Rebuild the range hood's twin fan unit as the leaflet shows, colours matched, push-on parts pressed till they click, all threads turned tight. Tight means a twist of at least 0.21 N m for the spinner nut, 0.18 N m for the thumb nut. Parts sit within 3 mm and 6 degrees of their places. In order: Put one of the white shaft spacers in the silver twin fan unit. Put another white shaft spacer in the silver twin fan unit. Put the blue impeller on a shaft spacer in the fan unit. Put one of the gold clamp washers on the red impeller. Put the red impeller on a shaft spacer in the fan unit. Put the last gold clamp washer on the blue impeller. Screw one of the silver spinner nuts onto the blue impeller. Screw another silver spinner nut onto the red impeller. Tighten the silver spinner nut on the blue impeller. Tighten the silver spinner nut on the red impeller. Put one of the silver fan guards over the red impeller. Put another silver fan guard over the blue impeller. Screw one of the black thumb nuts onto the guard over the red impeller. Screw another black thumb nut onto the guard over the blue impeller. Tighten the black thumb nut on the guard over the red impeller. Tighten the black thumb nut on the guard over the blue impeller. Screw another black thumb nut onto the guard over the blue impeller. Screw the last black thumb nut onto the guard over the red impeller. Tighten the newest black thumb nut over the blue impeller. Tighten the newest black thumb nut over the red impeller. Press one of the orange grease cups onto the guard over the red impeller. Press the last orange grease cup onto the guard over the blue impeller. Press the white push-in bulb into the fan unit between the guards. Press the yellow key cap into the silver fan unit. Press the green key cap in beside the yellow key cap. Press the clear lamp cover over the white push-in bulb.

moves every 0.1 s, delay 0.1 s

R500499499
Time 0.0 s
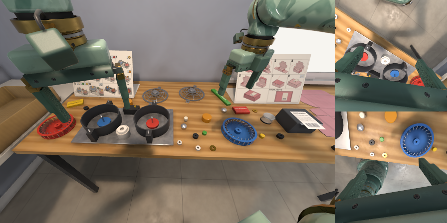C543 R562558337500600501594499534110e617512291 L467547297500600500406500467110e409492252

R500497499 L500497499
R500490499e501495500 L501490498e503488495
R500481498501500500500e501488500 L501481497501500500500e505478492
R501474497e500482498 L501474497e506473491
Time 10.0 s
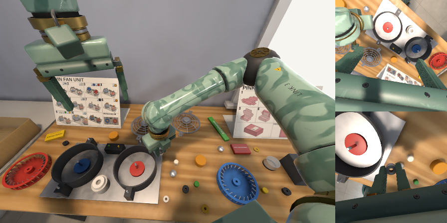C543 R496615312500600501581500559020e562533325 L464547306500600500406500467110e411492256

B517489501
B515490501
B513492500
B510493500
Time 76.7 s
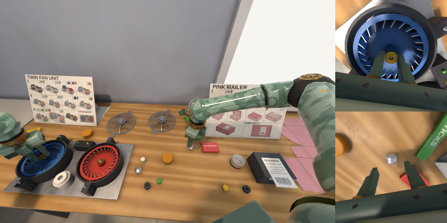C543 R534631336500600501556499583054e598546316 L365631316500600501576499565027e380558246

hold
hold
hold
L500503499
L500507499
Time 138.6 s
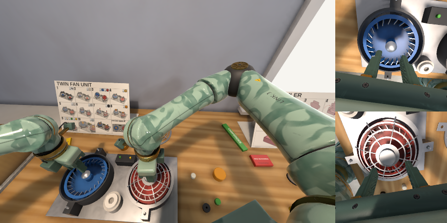C543 R490611294499600501502499600058e552542326 L423615296501600502598499481039e376541242

R549493525500519500500
R552495526500520500500
R552496526500519499500
R548498524499518499500
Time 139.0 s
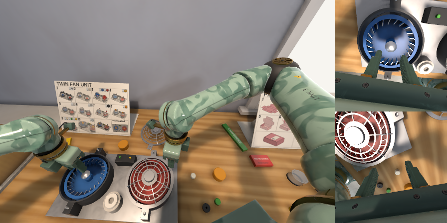C543 R511608305498600501529499596058e577539324 L423615296501600502598499481039e376541242

R538506519500514499500
R527514513500510499500
R515517507500506499500
R506514503
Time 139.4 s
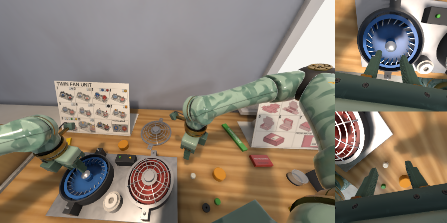C543 R526612312499600501547500588058e595540317 L423615296501600502598499481039e376541242

hold
R500502500
hold
hold
hold
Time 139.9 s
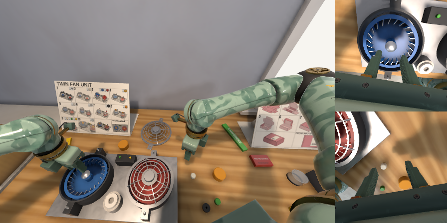C543 R526615313499600501548499588058e597542317 L423615296501600502598499481039e376541242

B500500494
B500500484
B500500472
B500500462
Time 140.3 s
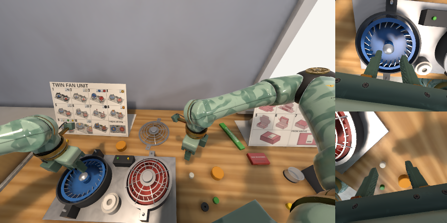C543 R526615313500600501548499588058e596542318 L423615296501600502598499481039e376541241

B500500451
B500500442
B500499434
B500499428
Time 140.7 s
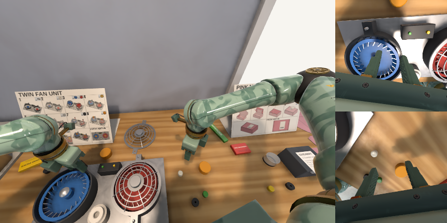C543 R526615313500600501548499588058e594542319 L423615296501600502598499481039e375541239

B500499424
B500500421
B500500419
B500499420
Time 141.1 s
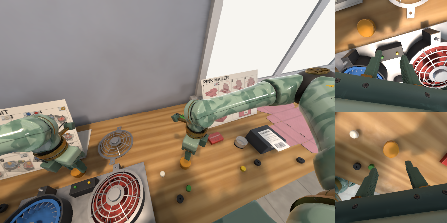C543 R526615313499600501548499588058e593542320 L423615296501600502598499481039e375541238

B500499423
B500500428
B500500434
B500499442
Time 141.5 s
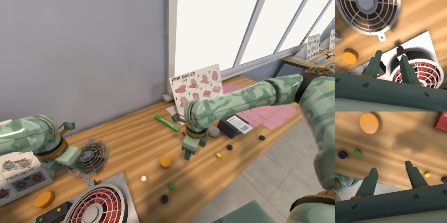C543 R526615313499600501548499588058e594542319 L423615296501600501598499481039e375541238

B500499451
B500500461
B500500472
B500500484
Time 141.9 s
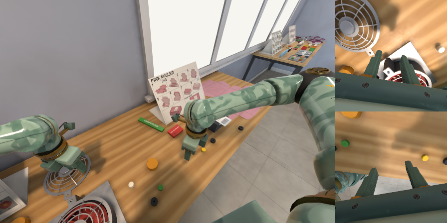C543 R526615313499600501547499588058e595542318 L423615296501600501598500481039e375541240

hold
hold
hold
R508500505500500500492 L495500500500494500523
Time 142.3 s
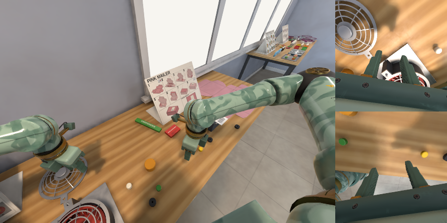C543 R526615313499600501547499588058e597542317 L423615296501600502598499481039e376541242

R518500512500499500500 L488501502500485500500
R532499522500498500500 L478503504500473500500
R544499530500497500500 L469504505500463500500
R552500535500497500500 L463505506500457500500
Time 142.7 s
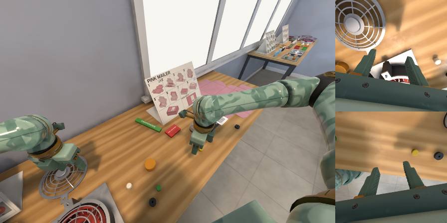C543 R536615320500600501546499589050e604543312 L416617297501600501600499510062e375541240

R553500536500497500500 L462505506500455500500
R554500537501497499500 L461506506500454500500
R554500537501497499500 L461506506500455500500e498497495
R554499537501497500500 L466505506500460500500
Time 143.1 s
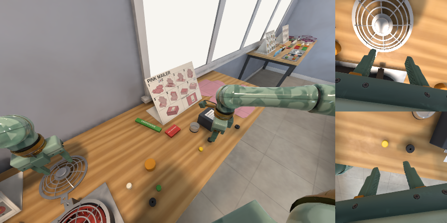C543 R560615335500600500541500591050e619544300 L399619300501600501572499570062e373542235

R554499537501497500500 L472503505500466501500
R554500537501497499500 L480502503500476501500
R554500537500497499500 L487501501500486500500
R554499538500497499500 L494501501500494500500
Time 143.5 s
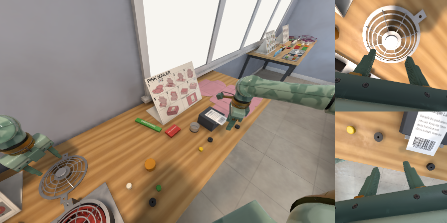C543 R583614350500600500537500593050e624544293 L388620302500600501535499594062e373541234

R553501537501497499500e494498509
R551510536501497499500
R547520533501497500500 L500499499
R534532524501498499500
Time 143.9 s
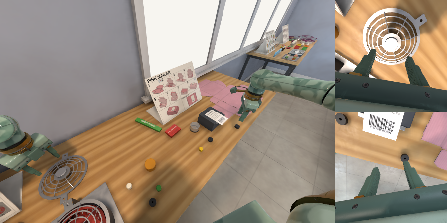C543 R607619366499600499532502595050e620545298 L387621302500600501532499595062e373541234

R520538515502499499500
R508532507
R502520503
R499509501
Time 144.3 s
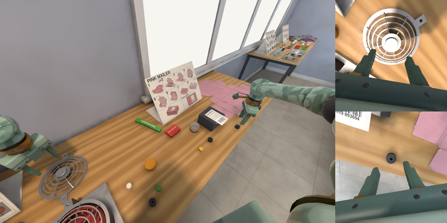C543 R613631370499600499531501595050e616550302 L387621302500600501532499595062e372541234

R499503500
hold
R500500500
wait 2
L501500500
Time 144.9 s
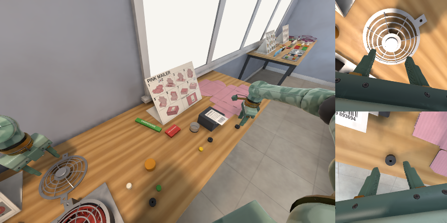C543 R613633370500600500531500595050e615551303 L387621302500600501532499595062e373541234

hold
hold
hold
L500508500
L500518500
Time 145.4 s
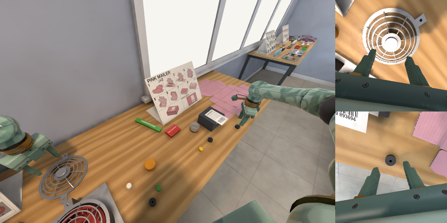C543 R613633370500600500531500595050e615551303 L388621302500600501532499595062e373541234

L499529500
L499535500
L500535499
L500529499
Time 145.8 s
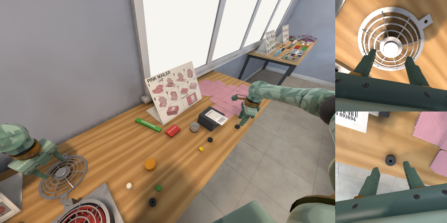C543 R613633370500600500531500595050e615551303 L388634302501600501532499595062e374548238

L500520499
L500511500
L500504500
hold
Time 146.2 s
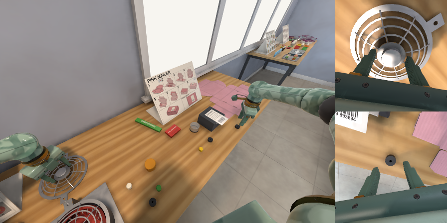C543 R613633370500600500531500595050e615551303 L388641302500600501532499595062e375551239

hold
L500500499500499500460
L500500499500499500460e501496502
L500500500500500500460e501496502
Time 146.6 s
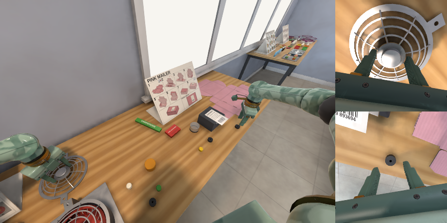C543 R613633370500600500531500595050e615551303 L387642302500600501532499595039e375551239

L500499500500500500490
L501499499500500500490
L500499500501500500490
L500499500
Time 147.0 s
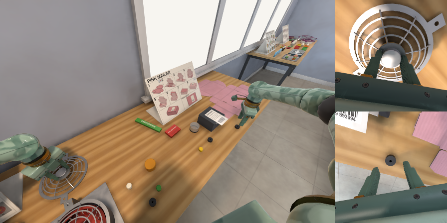C543 R613633370500600500531500595050e615551303 L388642302500600501532499595039e375551239

hold
hold
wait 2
L500491500
L500481500
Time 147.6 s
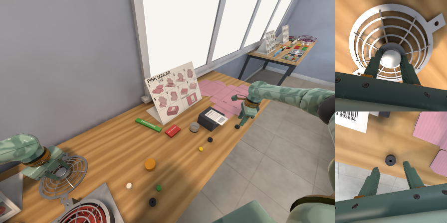C543 R613633370500600500531500595050e615551303 L388642302500600501532499595039e375551239

L500467499500499500500
L501458499499498500500
L501454500499498500500
L501458500500497500500
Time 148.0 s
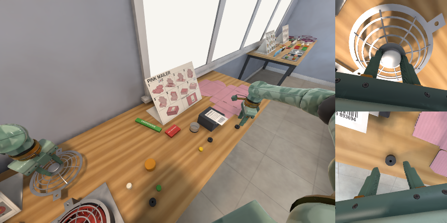C543 R613633370500600500531500595050e615551303 L387627302500600501530499595039e373545236

L500468500
L500480499
L500490500
hold
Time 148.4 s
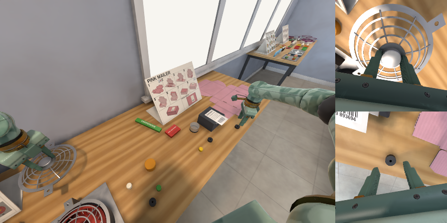C543 R613633370500600500531500595050e615552303 L387616302500600502528498596039e372539233

L500499500500499500500
hold
hold
R500506499
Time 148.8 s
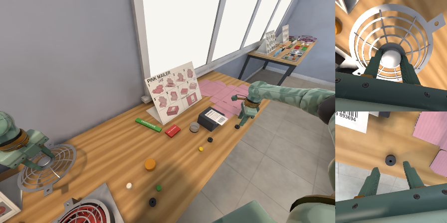C543 R613633370500600500531500595050e615551303 L387616302500600501527499596039e372539233

R500513499
R500521499
R500525499
R500521499
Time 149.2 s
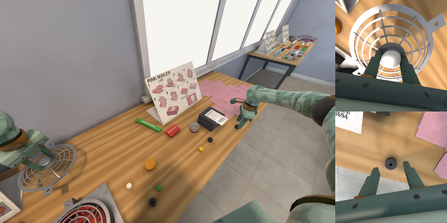C543 R613641370499600500531501595050e612556305 L387616302500600501527499596039e372539233

R500514499
R500508500
R500505500
R500502500
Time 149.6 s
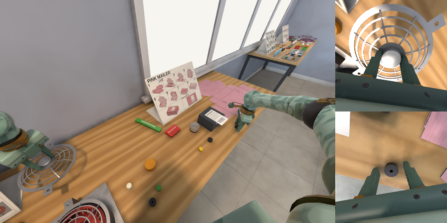C543 R613646370499600500532500595050e610558306 L387616302500600501527499596039e372539233

hold
hold
R500500499500500500460
R501500499500500500460
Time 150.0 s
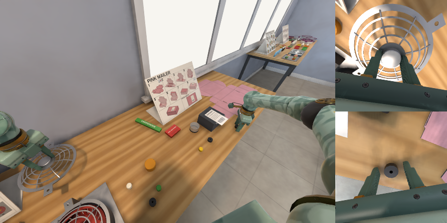C543 R613646370499600500531500595045e610558306 L387616302500600501527499596039e372539233

R501499500500500500471
R500499500
hold
hold
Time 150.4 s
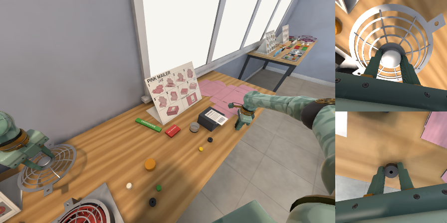C543 R613646370499600500531500595027e610558306 L387616302500600501527499596039e372539233

hold
hold
hold
R501500499
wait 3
R501491499 L509496498500503500500
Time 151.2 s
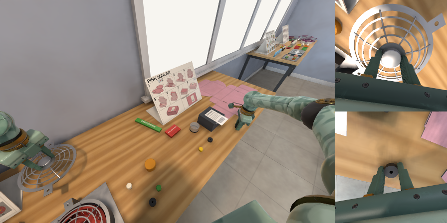C543 R613647370499600500532500595027e610558306 L387616302500600501527499596039e372539233

R500481499 L520493497500506500500e501493502
R499466499500498500500 L537488495500511500500e503491507
R496456498499495500500 L551485493500515500500e505490511
R488452493499485500500 L559482492500517500500e507489515
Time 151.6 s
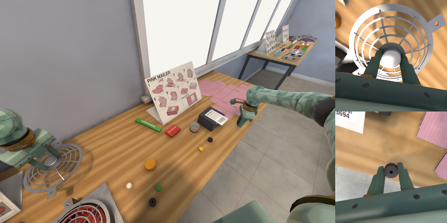C543 R613636370500600500529500596027e614554304 L399612301500600502538499592039e373537234

R477457488500474500500 L559481492499517500500e510487520
R468470483500464500500 L554483492499516499500e512488522
R463482481499458500500 L546486494500514499500
R460489480499455500500 L533491495500510499500
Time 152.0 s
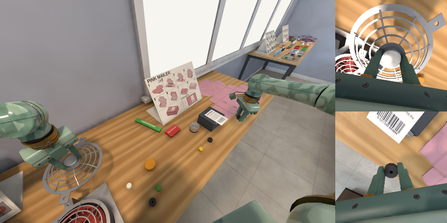C543 R600620364501600501480499598027e621546297 L425605297500600501561499579039e378531244

R460490480499454500500 L520493497500506500500
R460490479499454500500e501495499 L509496498500503500500
R460491479499454501500
R460491479499455501500
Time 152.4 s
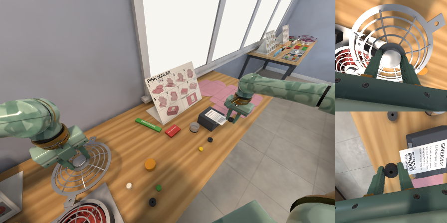C543 R583616356501600501423500564027e622545296 L430603296500600501565499576039e379529246

R460491479499455500500
R460491479499454500500
R460491480499455501500
R460491480500455501500
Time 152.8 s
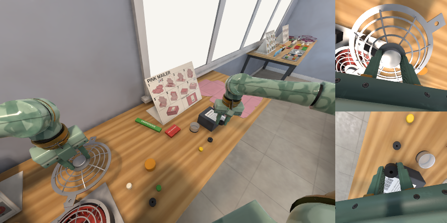C543 R568612348501600501400501510027e620545298 L430603296500600501565499576039e379530246

R461490480500456500500e488497513
R462491480500457500500e485496515
R464493482499460500500
R471502485499467500500
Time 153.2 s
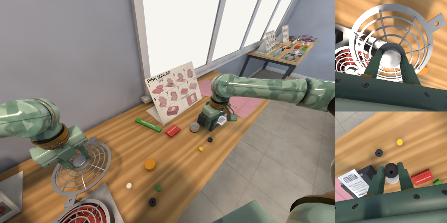C543 R552609340501600501415501448027e615545304 L430603296500600501565499576039e379530246

R480511489500477501500
R490515494500487501500
R496513497
R499507499
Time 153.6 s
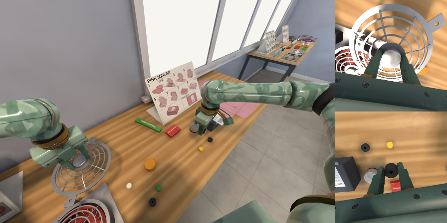C543 R544614337500600501434501425027e609548308 L430603296500600501565499576039e379530246

R500502500
hold
hold
B500501503
B499505515
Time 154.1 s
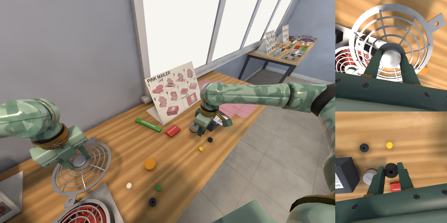C543 R544615337500600501434501425027e609548308 L430603296500600501565499576039e379530246

B497511531
B496517547
B495520558
B494522566
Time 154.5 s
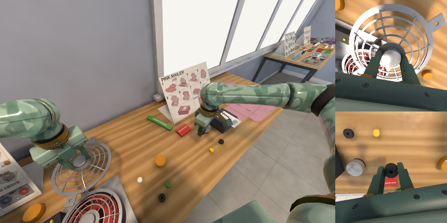C543 R544615337500600501434501425027e612548307 L430603296500600501565499576039e381530250

B493524569
B494523567
B495521561
B496518550
